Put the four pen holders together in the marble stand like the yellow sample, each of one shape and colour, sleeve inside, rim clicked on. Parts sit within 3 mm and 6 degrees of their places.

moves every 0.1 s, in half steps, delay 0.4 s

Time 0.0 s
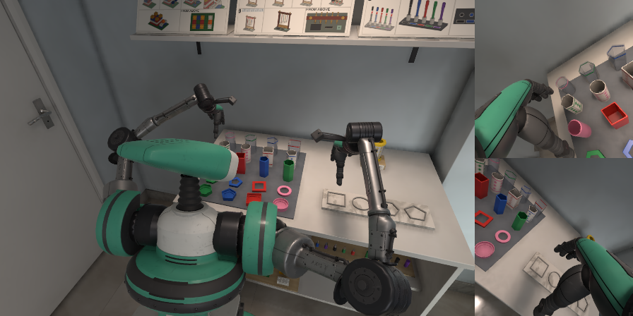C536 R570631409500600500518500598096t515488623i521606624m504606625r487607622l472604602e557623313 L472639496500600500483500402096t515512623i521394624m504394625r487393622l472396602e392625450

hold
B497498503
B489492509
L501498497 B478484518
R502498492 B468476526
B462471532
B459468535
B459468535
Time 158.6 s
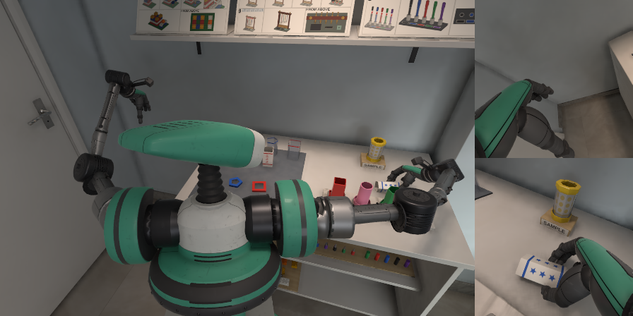C536 R648687449456590507515500599038t515520624i524575626m506572625r491540563l479539557e606634368 L393623505500600500501500400096t515512623i521394624m504394625r487393622l472396602e375629419

R475480514490506473500e501502462
R472486516489506466500r499501498l500501498e501506464
R472488516488506464500
R470488517488506464500t501516497i499491499m500492498
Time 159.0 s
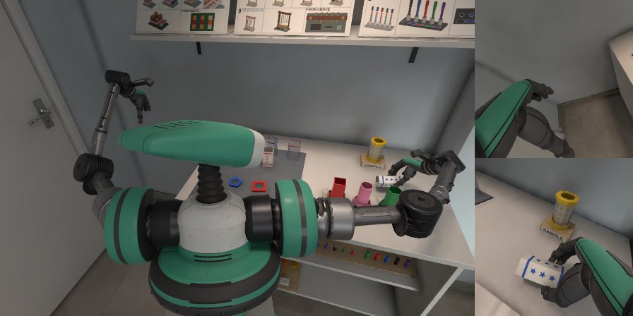C536 R647680450461592506517501599038t515519624i524574625m506571625r491540560l479539554e606633365 L393623505500600500501500400096t515512623i521394624m504394625r487393622l472396602e375629419

R469492516489506466500r500501499l500501499
R469492518489506466500
R469492518488506464500
R469494518488506464500r500501499l500501499
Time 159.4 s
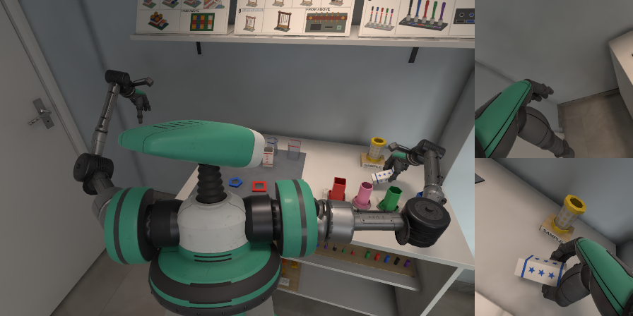C536 R642677453484599498522505597033t515522624i523571625m506569625r490541558l479540552e605633358 L393623505500600500501500400096t515512623i521394624m504394625r487393622l472396602e375629419

R470494517488506464500
R470494517489508466500
R469494518489508466500
R470494517486506465500
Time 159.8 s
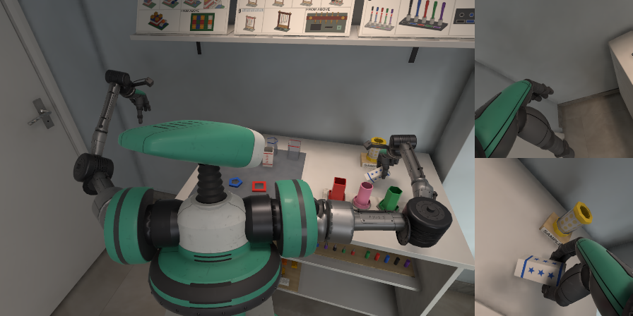C536 R637675457509599490528507596033t515522624i523571626m507569625r490541557l478541552e605632357 L393623505500600500501500400096t515512623i521394624m504394625r487393622l472396602e375629419

R470494517486506465500
R470494517488508464500
R470496517488506464500
R472496519488506464500
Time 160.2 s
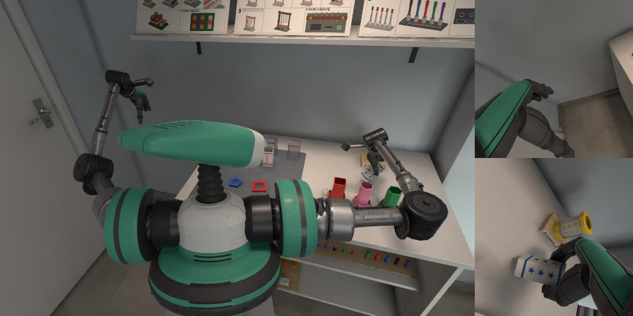C536 R631674460533592480535508593033t515522624i523571626m507569625r490542556l478542551e606631362 L393623505500600500501500400096t515512623i521394624m504394625r487393622l472396602e375629419

R472496519488506464500
R472496519488508464500
R470498517489508466500
R472500516488506467500
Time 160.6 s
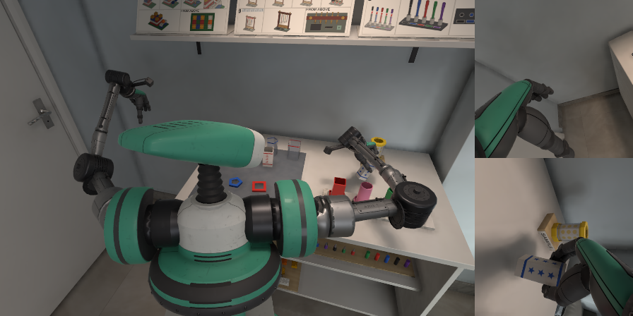C536 R626672464554579470542506591033t515522624i523571626m507569625r490542556l478542551e605632371 L393623505500600500501500400096t515512623i521394624m504394625r487393622l472396602e375629419

R476502515488506467500
R481504512491506474500
R486512508494504482500
R492522503
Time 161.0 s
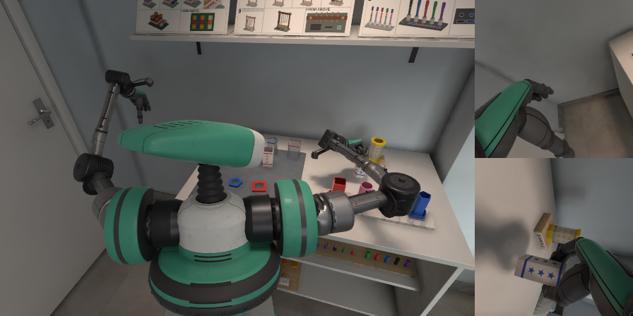C536 R621671467569560460548503588033t515522624i523571626m507569625r490542556l478542551e603634384 L393623505500600500501500400096t515512623i521394624m504394625r487393622l472396602e375629419

R497528500
R502520499
hold
R500500500500500500500t502516497i500491498r500501500
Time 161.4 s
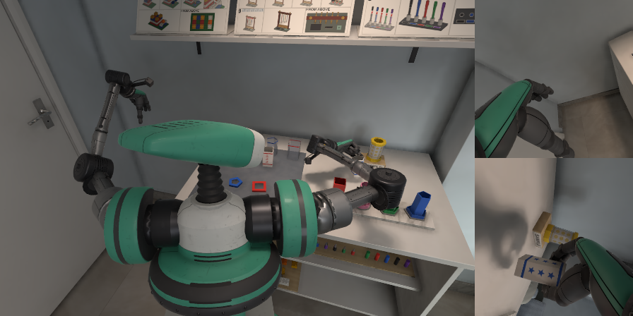C536 R618672470577545454551500586033t515522624i523571626m507569625r490542556l478542551e600636393 L393623505500600500501500400096t515512623i521394624m504394625r487393622l472396602e375629419

hold
hold
hold
hold
hold
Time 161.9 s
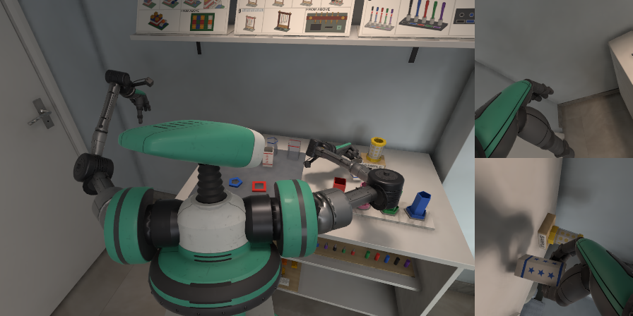C536 R618676470577545454551500586033t515522624i524571626m507569625r490542556l478542551e599637394 L393623505500600500501500400096t515512623i521394624m504394625r487393622l472396602e375629419

hold
R503498498502500503500
R505500496505500506500
R506500495507500510500
R506500495508500511500
R508500494507500512500t502517496m499493498
R506502495507500512500
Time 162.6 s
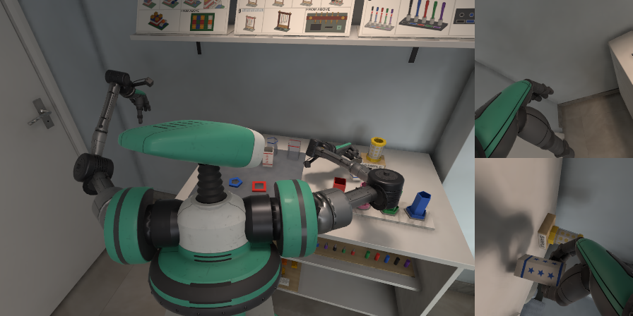C536 R618676469577546455551500586033t515522624i524571626m507569625r490543556l478542551e599637393 L393623505500600500501500400096t515512623i521394624m504394625r487393622l472396602e375629419

R505502494507500510500
R505504496506500508500
R503508498
R502512499
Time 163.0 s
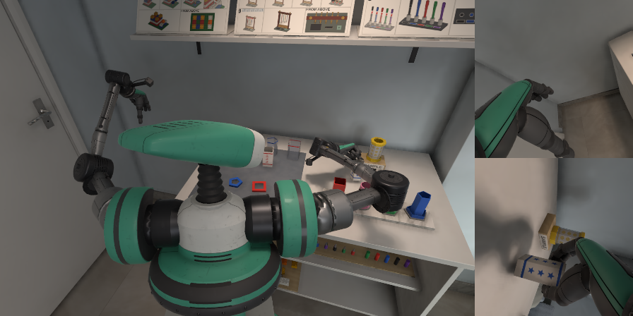C536 R619676469573554457551499586033t515522624i524571626m507569625r490543556l478542551e601637390 L393623505500600500501500400096t515512623i521394624m504394625r487393622l472396602e375629419

hold
Rt502513497i499494498m500495498
Rt501504499i500498499m500498499
Rt500499500i500501500m500501500
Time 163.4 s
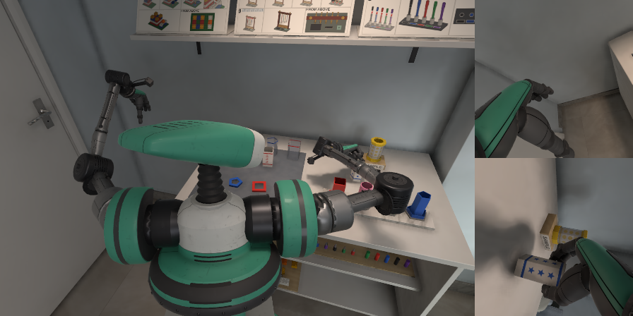C536 R620678468570559460551499586032t515522624i524571626m506569625r490543556l478542551e602636388 L393623505500600500501500400096t515512623i521394624m504394625r487393622l472396602e375629419

R500500500t499499500m500501500
Rt500499500i500502500m500502500
Rt500498500i500502500m500503500
Rt500495500i500506500m500507500r500499501l500499501
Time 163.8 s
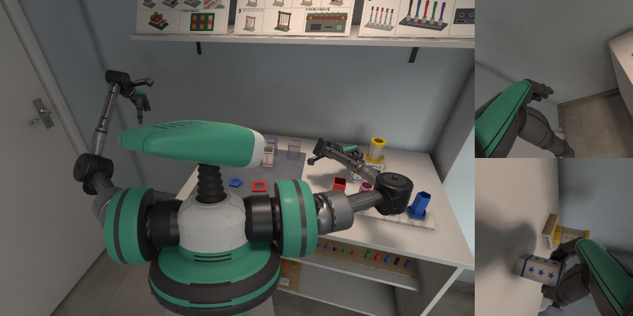C536 R620679468570559459551499586033t516522624i524572625m506569625r490543556l478542551e602636387 L393623505500600500501500400096t515512623i521394624m504394625r487393622l472396602e375629419

Rt500490500i500510500m500512500r500498504l500500503
Rt500487500i499513500m500514500r500499504l500499504
Rt500491500i499509500r500499507l501498506
hold
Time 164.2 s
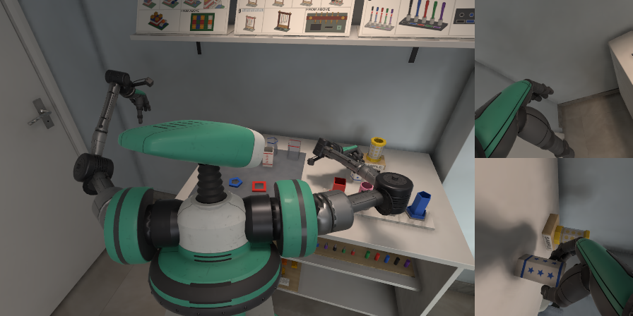C536 R620679468570559459551499586038t516519624i524574625m506571625r490543556l478542551e602636388 L393623505500600500501500400096t515512623i521394624m504394625r487393622l472396602e375629419

Rr500499505l500499502
R499496498l500500502
R497482500
R494464502501500502500t500503500i500498500m500497500l501499502
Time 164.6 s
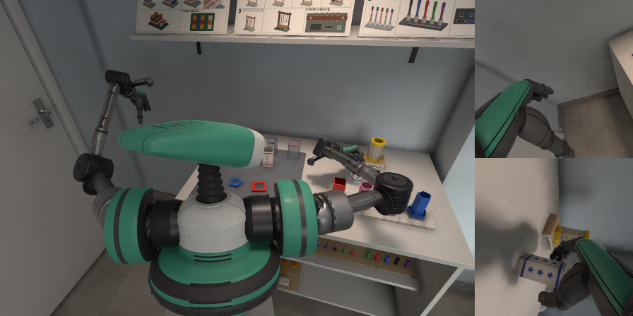C536 R620679468570559459551499586063t515508624i524586626m506586625r490541561l478541555e602636388 L393623505500600500501500400096t515512623i521394624m504394625r487393622l472396602e375629419

R491444504502498506500t500505500i500496500m500495500
R491436504504496509500i500496500m500495500e504480492
R496452501507494520500t500505500i500496500m500495500
R500476497510490530500t500501500i500499500m500499500
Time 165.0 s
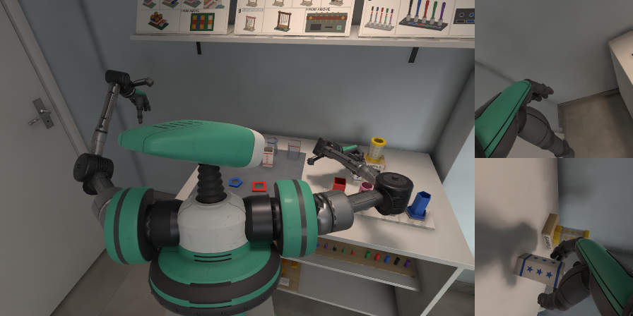C536 R620677468570559459551499586066t515506624i524587626m506587625r490540566l478540559e602636387 L393623505500600500501500400096t515512623i521394624m504394625r487393622l472396602e375629419

R503490498511488534500t500507500i500497500m500497500r500500499l500500499
R505490496514488535500t499500500i500499500m500499500r500500501l500501500
R504490495514488535500t500507499i500496499m500496499r500500499l500500499
R504490495514488535500t500499500i500499500m500501500r500500501l500500501
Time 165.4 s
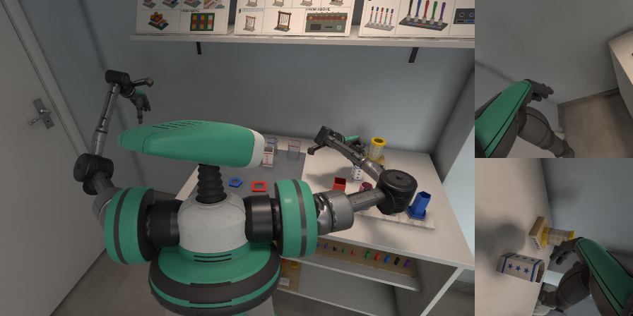C536 R618667469566566463549500587056t515511624i523583626m506582625r490540566l479539560e603633385 L393623505500600500501500400096t515512623i521394624m504394625r487393622l472396602e375629419

R503490498511488534500t500499500m500501500
R505492496511488534500
R505492496514488535500
R506494495514488535500
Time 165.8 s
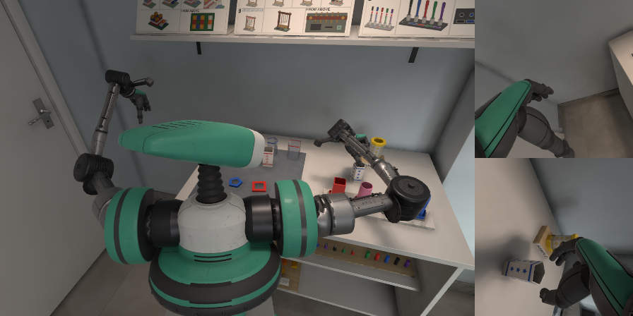C536 R618666469550583475541503591050t515515624i523581625m506579625r490540566l479539559e605632376 L393623505500600500501500400096t515512623i521394624m504394625r487393622l472396602e375629419

R506494495511488534500
R508496497510488533500
R504496499510490527500
R503498498508494521500
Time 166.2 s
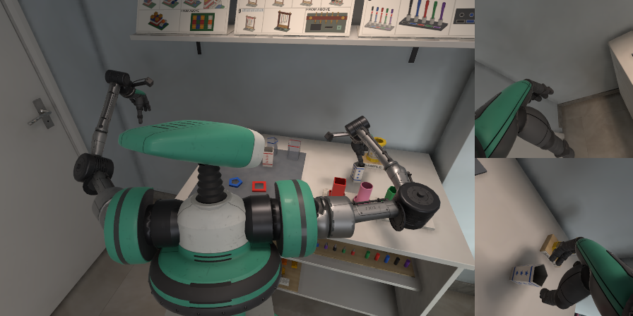C536 R618665468529595487531503595051t515514624i524580626m506580625r490540566l479539560e606631368 L393623505500600500501500400096t515512623i521394624m504394625r487393622l472396602e375629419

R502504499506496515500
R502508499504496512500
R502508499502498506500
hold
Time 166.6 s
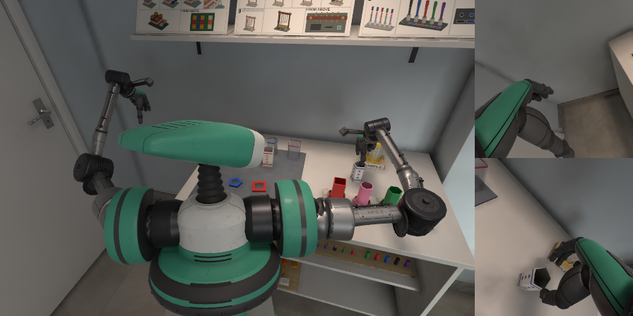C536 R618664468508600497523501597051t515514624i524580626m506580625r490540566l479539560e606631364 L393623505500600500501500400096t515512623i521394624m504394625r487393622l472396602e375629419

hold
hold
R500516497
R502532499
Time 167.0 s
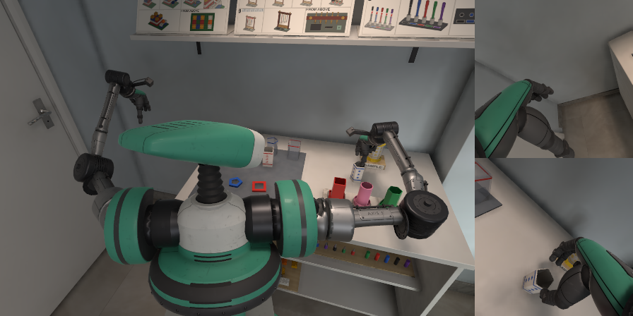C536 R618665468499600500520500598051t515514624i524580626m506580625r490540566l479539560e606631362 L393623505500600500501500400096t515512623i521394624m504394625r487393622l472396602e375629419

R502542499
R500540500
R500538500
R500532500
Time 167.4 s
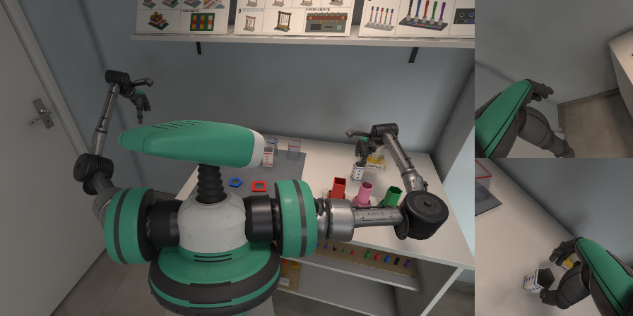C536 R618668468500600500520500598051t515514624i524580626m506580625r490540566l479539560e606631362 L393623505500600500501500400096t515512623i521394624m504394625r487393622l472396602e375629419

R500520500
R499508498
hold
Rt500503500i500497500m500497500
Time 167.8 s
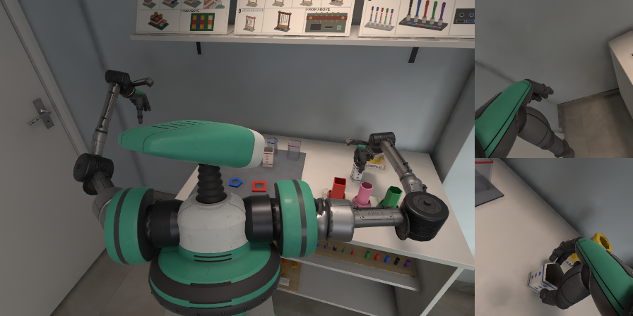C536 R619676468500600500520500598051t515514624i524580626m506580625r490540566l479539560e606631361 L393623505500600500501500400096t515512623i521394624m504394625r487393622l472396602e375629419

Rt500505500i500495500m500495500
Ri500495500
Rt500504500i500495500m500495500
Rt500504500i500494500m500495500
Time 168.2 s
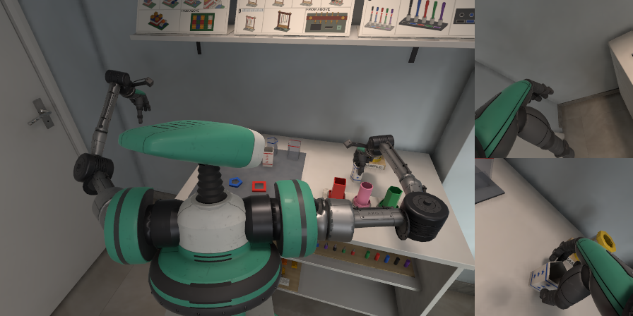C536 R619678468500600500520500598051t515514624i523580626m506580625r490540566l479539560e606631361 L393623505500600500501500400096t515512623i521394624m504394625r487393622l472396602e375629419

Rt500504500i500494500
Rt500499500i500494500m500501500
Rt500501500i500499500m500499500
Rt501510498i500496499m500496499r500500498l500500499
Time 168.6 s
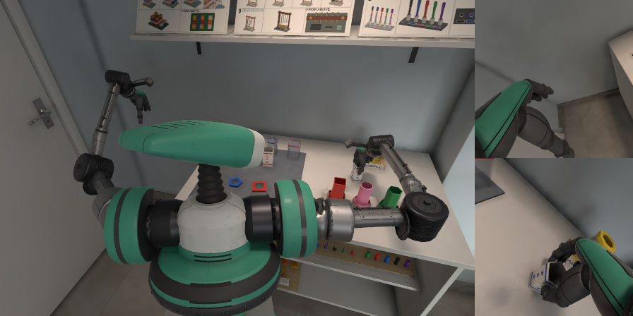C536 R619678468500600500520500598040t515519624i523574626m506574625r490540566l479539560e606631361 L393623505500600500501500400096t515512623i521394624m504394625r487393622l472396602e375629419

Rt501518496i499494498m500492498r500500497l501500497
Rt501514497i499494498m500494498
Rt501514497i499493498m500493498r500500497l501501497
R500498500m500492498r500500497l501500497
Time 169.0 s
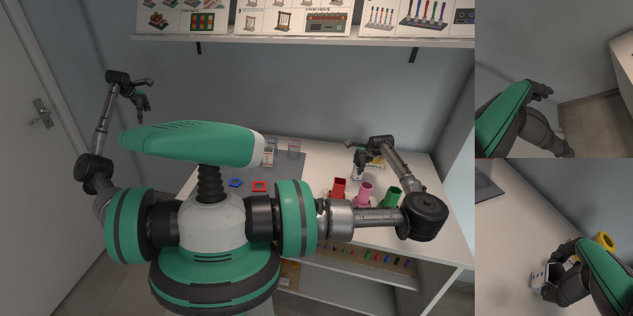C536 R619678468500600500520500598038t515518625i524570626m506573625r490540566l479539560e606631361 L393623505500600500501500400096t515512623i521394624m504394625r487393622l472396602e375629419

R502490499t501514497
R502478496t501515497r500500497l500500498
R504466492i499492499l500500498
R504456492499500498500t501516497r499500497l500500498
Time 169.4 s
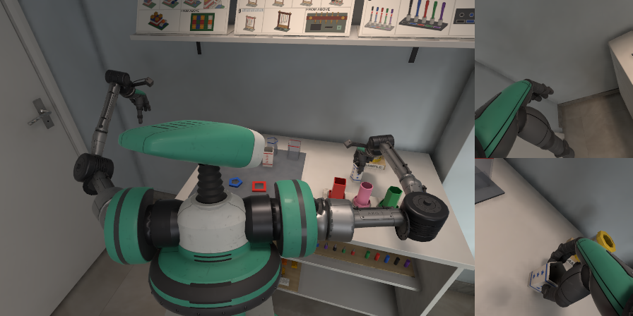C536 R619678468500600500520500598035t515521624i524570625m506572625r491540563l479539557e606631361 L393623505500600500501500400096t515512623i521394624m504394625r487393622l472396602e375629419

R506448491i499492498r499501497l500501498
R507446492m500492498
R506446491t501517496m500491497l500501499
R504448492t501518496i499492498r500501499l500501499
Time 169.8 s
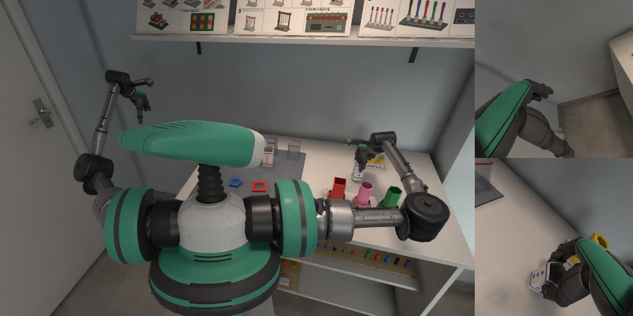C536 R619673467500600500520500598034t515521624i524570625m506572625r491540559l479539554e606631360 L393623505500600500501500400096t515512623i521394624m504394625r487393622l472396602e375629419

R506446491
R506446491i499491498r500502499l500501499
R506448491t501519495
R505452494m500491497
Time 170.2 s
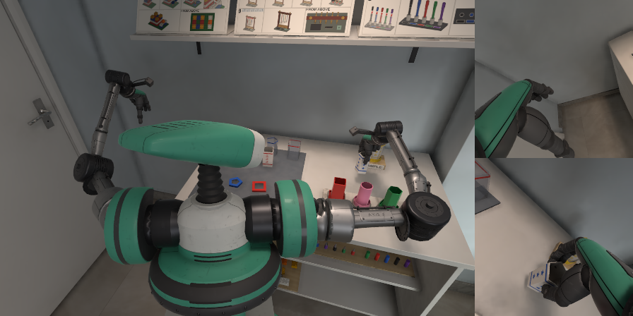C536 R620662465500600500520500598034t515521624i524569625m506572625r490541557l479541552e606630360 L393623505500600500501500400096t515512623i521394624m504394625r487393622l472396602e375629419

R504462495t502520495i498491498
R502472496m500490497
R502486496
hold
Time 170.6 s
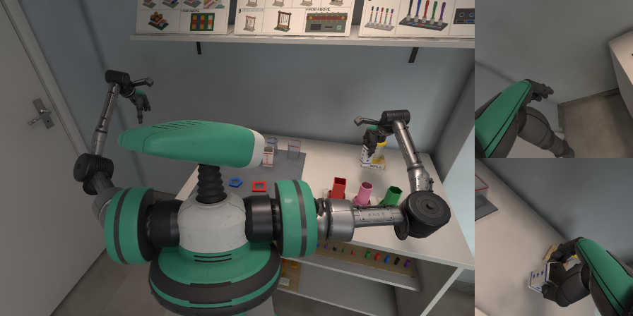C536 R621651463500600500520500598034t515522624i524569625m506572625r490542556l478542551e606630361 L393623505500600500501500400096t515512623i521394624m504394625r487393622l472396602e375629419

hold
hold
hold
R506498491500502500500e502508496
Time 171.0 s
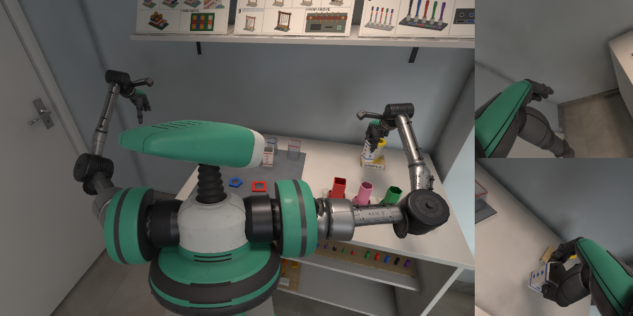C536 R622646463500600500520500598034t515522624i524570625m506572625r490543556l478542551e606629363 L393623505500600500501500400096t515512623i521394624m504394625r487393622l472396602e375629419

R513498480
R522498466500502500500
R530500453500504500500
R535500444500504500500
R540498440500504500500
R540498440500504500500
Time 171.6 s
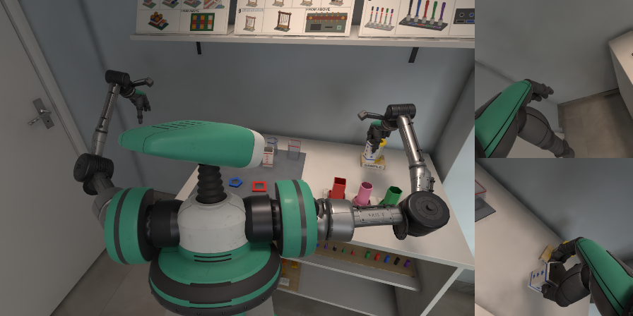C536 R623646461500600500521500598034t515522624i524570625m506572625r490543556l478542551e606630361 L393623505500600500501500400096t515512623i521394624m504394625r487393622l472396602e375629419

R542500439500506500500e494508462
R539500438e492514463
R539500438500504500500
R539500438498504501500
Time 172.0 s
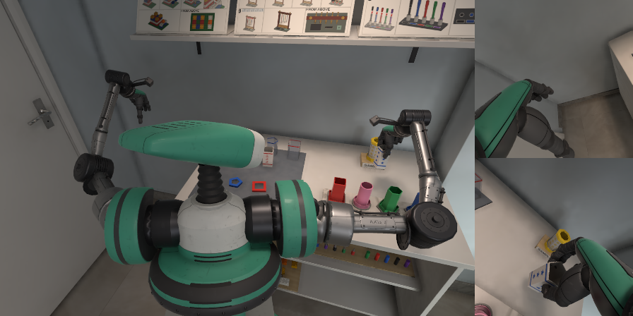C536 R630646450500600500523500597034t515522624i524570625m506572625r490543556l478542551e605631353 L393623505500600500501500400096t515512623i521394624m504394625r487393622l472396602e375629419

R542498439498506501500
R542500439
R540500440499504498500
R537498442499504498500
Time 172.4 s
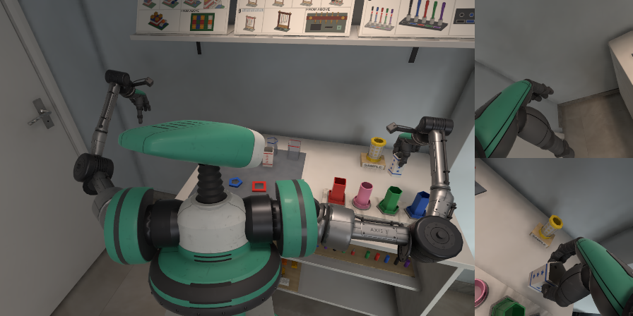C536 R637647439500600500526500597034t515522624i524570625m506572625r490543556l478542551e603633344 L393623505500600500501500400096t515512623i521394624m504394625r487393622l472396602e375629419

R533498448500504500500
R526500461500504500500
R518500474
R508500487
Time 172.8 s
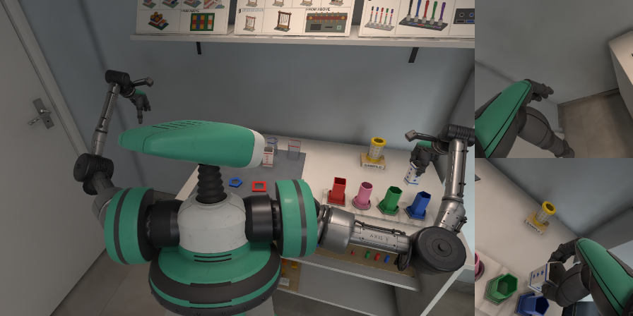C536 R646647424500600500530500595034t515522624i524570625m506572625r490543556l478542551e601634338 L393623505500600500501500400096t515512623i521394624m504394625r487393622l472396602e375629419

hold
hold
R500498500
R500500500
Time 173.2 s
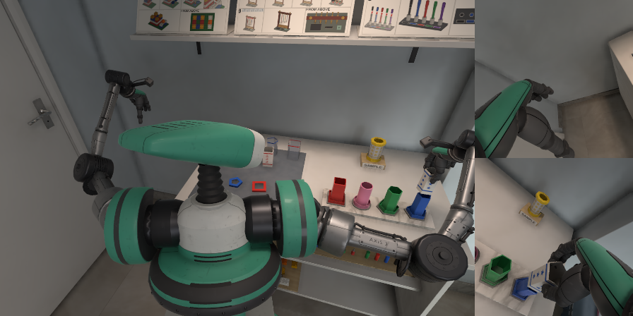C536 R651647415500600500532500595034t515522624i524570625m506572625r490543556l478542551e599634334 L393623505500600500501500400096t515512623i521394624m504394625r487393622l472396602e375629419

R502506499502500499500
R502514499502498496500
R500516497
R499516498e496514495
R500516500e498512497
